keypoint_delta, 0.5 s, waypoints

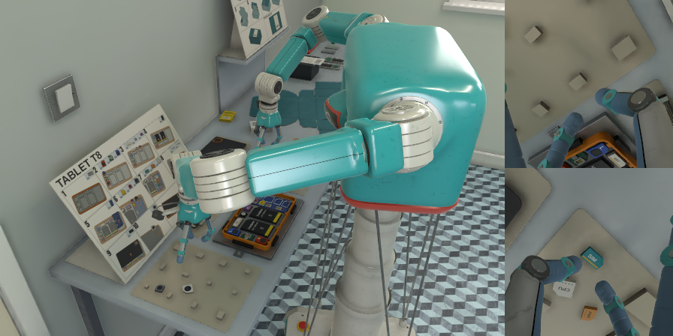R 44 796 1300, 0 100 0, 90 0 -44, 22, tips 0 -18 123, 92 0 112, 0 18 123, -96 0 108. L -149 778 819, 1 100 0, -95 1 32, 21, tips 0 17 123, 96 0 108, 0 -17 123, -96 0 108. Base. Camera 837, -1 57 82, 100 1 0

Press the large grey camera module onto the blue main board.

R500500500504500498496500502t500501500i504500496m500499500r500500501 L420510393494501499504501502t500500500i500500500m500500500r500500500
